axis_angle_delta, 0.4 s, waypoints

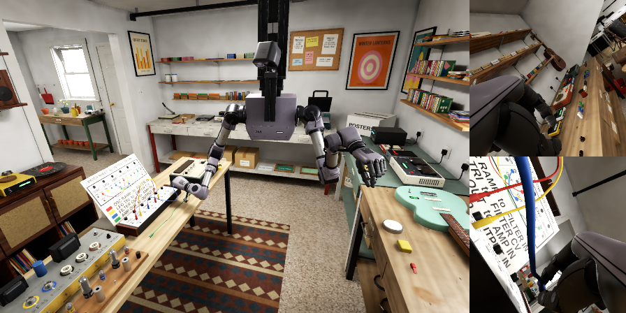R 133 -636 912, -53 -67 -52, 8 -66 75, 0, tips 12 37 124, 21 55 126, 5 45 64, -12 42 56, -28 40 52. L 566 393 1255, 43 21 -88, -84 -26 -47, 7, tips 15 -31 124, 22 -62 125, 5 -43 74, -11 -40 66, -27 -37 59. Base. Camera 1370 62 1678, -90 -19 -38, -20 98 -3

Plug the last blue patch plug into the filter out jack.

right position: 3.1 1.3 -0.1; rotation: 0.01 0.02 1.00 3.4; thumb: 0.3 0.8 -0.2; index: 0.0 -0.7 -0.3; middle: 0.0 0.0 0.0; ring: 0.0 0.0 0.0; little: 0.0 0.0 0.0
left position: 0.0 0.0 0.0; gripper: 0.7; thumb: 0.0 0.0 0.0; index: 0.0 0.0 0.0; middle: 0.0 -0.1 -0.1; ring: 0.0 0.0 0.0; little: 0.0 0.0 0.0
base: 0.1 -0.5 -2.7
